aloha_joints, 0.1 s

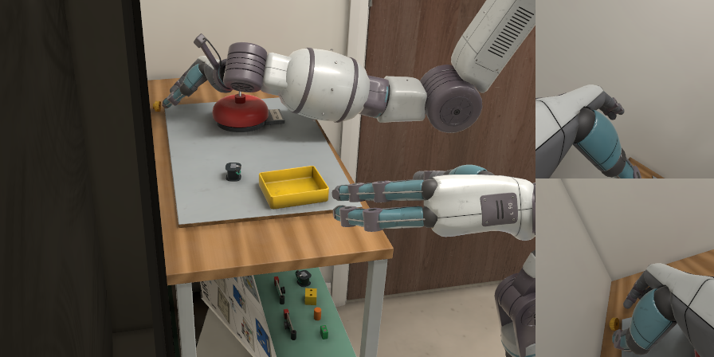R joints 29 9 11 86 -45 -72 122, 743 -574 45, 70 -34 -63, -42 -91 1, 27, tips 21 25 153, 22 91 155, 8 54 93. L joints 9 23 11 121 63 -47 40, 627 240 242, 38 -86 -33, -92 -35 -16, 119, tips 21 13 152, 30 -130 154, 6 -130 154. Torso joints 554. Base. Camera 992 884 684, -27 -82 -51, -95 31 0
[0.153, 0.410, 0.188, 2.110, 1.094, -0.824, 0.706, 1.00, 0.021, 0.013, 0.152, 0.030, -0.130, 0.154, 0.006, -0.130, 0.154, 0.504, 0.161, 0.193, 1.498, -0.793, -1.249, 2.134, 0.23, 0.021, 0.025, 0.153, 0.022, 0.091, 0.155, 0.008, 0.054, 0.093, 0.554, 0.000, 0.000, 0.000]

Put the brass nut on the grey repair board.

[0.154, 0.410, 0.189, 2.111, 1.095, -0.824, 0.706, 1.00, 0.021, 0.013, 0.152, 0.030, -0.130, 0.154, 0.006, -0.130, 0.154, 0.513, 0.174, 0.175, 1.479, -0.788, -1.277, 2.187, 0.23, 0.021, 0.025, 0.153, 0.022, 0.092, 0.155, 0.008, 0.055, 0.093, 0.553, 0.000, 0.000, 0.000]
